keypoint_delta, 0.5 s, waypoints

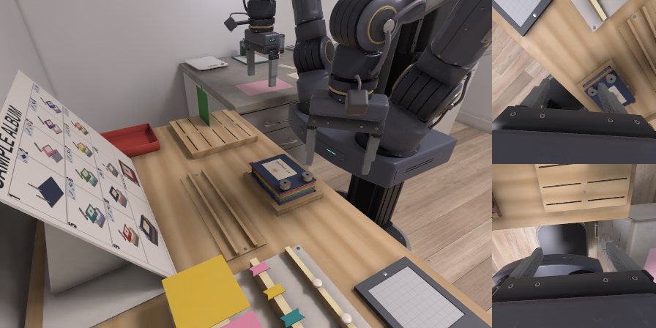R 38 250 821, 0 100 0, -46 0 89, 110. L 155 281 418, 0 100 0, -95 0 32, 84. Base. Camera 413, -1 56 83, 100 2 0

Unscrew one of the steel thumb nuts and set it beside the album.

R500500499500501501500500502 L459517555569500567430501434 B500500500
